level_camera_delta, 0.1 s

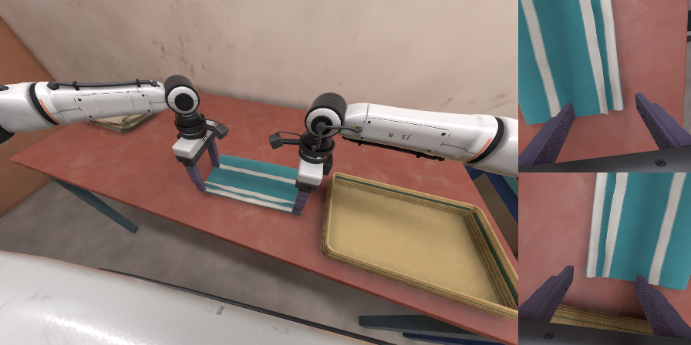R 117 428 271, 0 100 -1, 27 1 96, 90. L -161 429 348, 0 100 -1, -28 -1 -96, 90. Base. Head 12 50. Camera 1291, 0 77 64, 100 0 0

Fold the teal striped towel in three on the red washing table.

R501500503500500500500 L500499503500500500500 B500500500
